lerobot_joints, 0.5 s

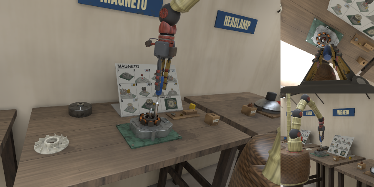R joints -44 11 17 103 0 49 171, 412 368 228, 0 0 -100, 79 -61 0, 26. Torso joints 266. Base. Camera -292 526 405, 95 -10 -30, -8 -99 10
{"j1.pos": -43.8, "j2.pos": 10.6, "j3.pos": 16.6, "j4.pos": 102.9, "j5.pos": 0.2, "j6.pos": 49.5, "j7.pos": 171.2, "grip.pos": 19, "t1.pos": 265.5, "forward.pos": 0.0, "left.pos": 0.0, "turn_left.pos": 0.0}

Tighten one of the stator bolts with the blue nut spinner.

{"j1.pos": -43.7, "j2.pos": 10.4, "j3.pos": 16.7, "j4.pos": 103.2, "j5.pos": 0.6, "j6.pos": 48.9, "j7.pos": 170.7, "grip.pos": 32, "t1.pos": 265.5, "forward.pos": 0.1, "left.pos": -0.2, "turn_left.pos": 0.0}
